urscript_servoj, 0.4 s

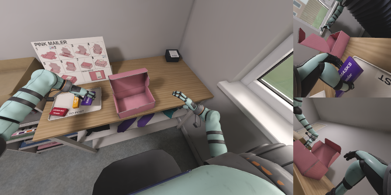R joints -10 13 24 107 136 -72 -67, 392 -295 891, 67 58 -47, 36 31 88, 81, tips 12 -19 98, 18 98 99, 3 98 100. L joints 56 46 -39 69 125 -92 -59, 559 209 874, 17 -4 -98, 23 97 1, 51, tips 13 -6 104, 18 -69 105, 3 -70 105. Torso joints 251. Base. Camera 128 -22 1369, 56 -19 -80, -28 -96 3
servoj([-0.1690, 0.2344, 0.4263, 1.8624, 2.3684, -1.2650, -1.1642]) # right
rq_move(0) # right
set_thumb([0.012, -0.019, 0.098]) # right
set_index([0.018, 0.098, 0.099]) # right
set_middle([0.003, 0.098, 0.100]) # right
servoj([0.9738, 0.7960, -0.6859, 1.1983, 2.1858, -1.6132, -1.0268]) # left
rq_move(94) # left
set_thumb([0.013, -0.006, 0.104]) # left
set_index([0.018, -0.069, 0.105]) # left
set_middle([0.003, -0.070, 0.105]) # left
set_torso([0.251])
set_base([0.000, 0.000, 0.0000])

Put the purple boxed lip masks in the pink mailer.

set_index([0.017, 0.097, 0.099]) # right
servoj([0.9803, 0.7987, -0.6850, 1.1980, 2.1958, -1.6221, -1.0203]) # left
rq_move(140) # left
set_thumb([0.013, -0.018, 0.104]) # left
set_index([0.018, -0.062, 0.104]) # left
set_middle([0.003, -0.067, 0.105]) # left
